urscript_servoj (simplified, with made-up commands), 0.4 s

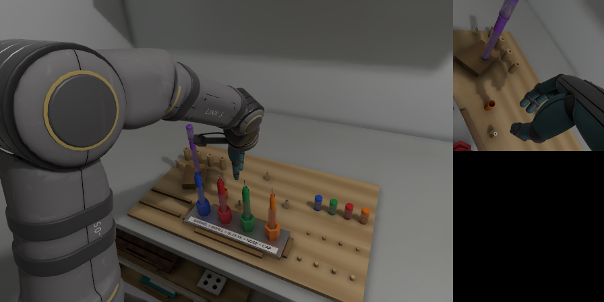R joints -7 9 -11 116 31 33 -46, 475 33 919, -15 2 -99, 93 35 -13, 25, tips 13 21 105, 20 58 106, 6 58 105. Torso joints 493. Base. Camera 23 -215 1354, 69 42 -59, 46 -89 -9
servoj([-0.1202, 0.1603, -0.1883, 2.0192, 0.5418, 0.5753, -0.7955])
rq_move(176)
set_thumb([0.013, 0.021, 0.105])
set_index([0.020, 0.058, 0.106])
set_middle([0.006, 0.058, 0.105])
set_torso([0.493])
set_base([0.000, 0.000, 0.0000])

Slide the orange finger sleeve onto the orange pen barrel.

servoj([0.0715, 0.3596, -0.0177, 1.9123, 0.8722, 0.7737, -1.6810])
rq_move(177)
set_thumb([0.013, 0.020, 0.105])
set_base([0.000, 0.000, -0.0002])
